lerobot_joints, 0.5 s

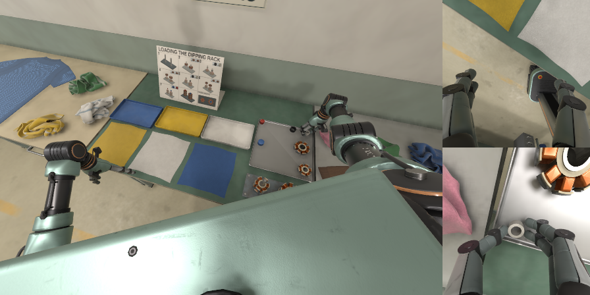R joints 39 39 25 31 -74 -119, 482 -626 21, 0 0 -100, 12 99 0, 26, tips 0 -22 145, 12 22 146, -12 21 147. L joints 3 35 102 36 -103 97, 430 400 98, 0 0 -100, 0 -100 0, 126, tips 0 75 145, 12 -74 147, -12 -74 147. Torso joints 796. Base. Camera 117 -16 739, 47 -11 -88, -23 -97 0
{"right_j1.pos": 39.0, "right_j2.pos": 38.9, "right_j3.pos": 25.2, "right_j4.pos": 30.6, "right_j5.pos": -73.6, "right_j6.pos": -119.2, "right_grip.pos": 21, "right_thumb_x.pos": 0.0, "right_thumb_y.pos": -22.1, "right_thumb_z.pos": 145.4, "right_index_x.pos": 11.5, "right_index_y.pos": 22.1, "right_index_z.pos": 146.3, "right_middle_x.pos": -11.5, "right_middle_y.pos": 20.7, "right_middle_z.pos": 146.8, "left_j1.pos": 3.3, "left_j2.pos": 35.0, "left_j3.pos": 102.1, "left_j4.pos": 36.0, "left_j5.pos": -103.2, "left_j6.pos": 97.1, "left_grip.pos": 100, "left_thumb_x.pos": 0.0, "left_thumb_y.pos": 75.1, "left_thumb_z.pos": 145.5, "left_index_x.pos": 11.5, "left_index_y.pos": -74.1, "left_index_z.pos": 146.5, "left_middle_x.pos": -11.5, "left_middle_y.pos": -74.1, "left_middle_z.pos": 146.5, "t1.pos": 795.6, "forward.pos": 0.0, "left.pos": 0.0, "turn_left.pos": 0.0}

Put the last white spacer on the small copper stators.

{"right_j1.pos": 39.1, "right_j2.pos": 38.8, "right_j3.pos": 25.0, "right_j4.pos": 30.5, "right_j5.pos": -73.6, "right_j6.pos": -119.3, "right_grip.pos": 4, "right_thumb_x.pos": 0.0, "right_thumb_y.pos": -18.9, "right_thumb_z.pos": 145.3, "right_index_x.pos": 11.5, "right_index_y.pos": 17.4, "right_index_z.pos": 146.4, "right_middle_x.pos": -11.5, "right_middle_y.pos": 16.5, "right_middle_z.pos": 146.5, "left_j1.pos": 3.3, "left_j2.pos": 35.0, "left_j3.pos": 102.1, "left_j4.pos": 36.0, "left_j5.pos": -103.2, "left_j6.pos": 97.1, "left_grip.pos": 100, "left_thumb_x.pos": 0.0, "left_thumb_y.pos": 75.2, "left_thumb_z.pos": 145.4, "left_index_x.pos": 11.5, "left_index_y.pos": -74.1, "left_index_z.pos": 146.5, "left_middle_x.pos": -11.5, "left_middle_y.pos": -74.1, "left_middle_z.pos": 146.5, "t1.pos": 795.6, "forward.pos": 0.0, "left.pos": 0.0, "turn_left.pos": 0.0}
